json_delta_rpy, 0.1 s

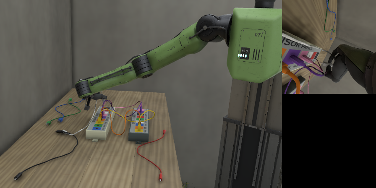R 100 -711 121, -93 19 -31, -15 -98 -15, 2, tips 18 34 106, 20 56 108, 7 45 62, -10 44 55. Base. Camera 1105 293 543, -77 -58 -27, -62 79 4

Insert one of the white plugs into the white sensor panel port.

{"arm": {"position": {"x": 0.3, "y": -0.7, "z": -4.1}, "grip": 0.00}}
